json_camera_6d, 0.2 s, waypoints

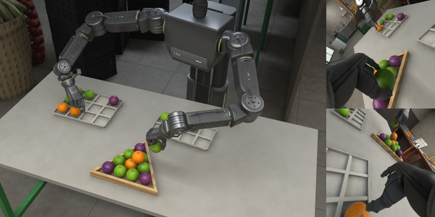R -402 -8 1727, -1 77 64, 62 50 -60, 48, tips 13 -2 105, 13 80 106, 5 37 62, -8 34 55, -18 33 50. L -29 150 1455, -1 76 65, 89 30 -34, 31, tips 12 -9 105, 13 -67 105, 5 -37 53, -9 -35 47, -18 -35 43. Base. Camera 1191, 1 -77 -64
{"right": {"position": [-0.402, -0.008, 1.727], "rotation": [0.787, -0.386, 0.480, 0.616, 0.505, -0.605], "gripper": 0.048, "thumb": [0.013, -0.002, 0.105], "index": [0.013, 0.080, 0.106], "middle": [0.005, 0.037, 0.062], "ring": [-0.008, 0.034, 0.055], "little": [-0.018, 0.033, 0.050]}, "left": {"position": [-0.029, 0.150, 1.455], "rotation": [0.454, -0.575, 0.681, 0.891, 0.299, -0.342], "gripper": 0.031, "thumb": [0.012, -0.009, 0.105], "index": [0.013, -0.067, 0.105], "middle": [0.005, -0.037, 0.053], "ring": [-0.009, -0.035, 0.047], "little": [-0.018, -0.035, 0.043]}, "base": [0.000, 0.000, 0.000]}

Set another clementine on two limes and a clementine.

{"right": {"position": [-0.436, -0.019, 1.763], "rotation": [0.769, -0.402, 0.497, 0.639, 0.492, -0.591], "gripper": 0.048, "thumb": [0.013, -0.001, 0.105], "index": [0.013, 0.081, 0.106], "middle": [0.005, 0.037, 0.062], "ring": [-0.009, 0.033, 0.055], "little": [-0.018, 0.033, 0.050]}, "left": {"position": [-0.078, 0.187, 1.429], "rotation": [0.303, -0.603, 0.738, 0.953, 0.201, -0.227], "gripper": 0.016, "thumb": [0.013, -0.022, 0.104], "index": [0.014, -0.055, 0.104], "middle": [0.005, -0.037, 0.053], "ring": [-0.008, -0.035, 0.048], "little": [-0.018, -0.034, 0.043]}, "base": [0.000, 0.000, 0.000]}
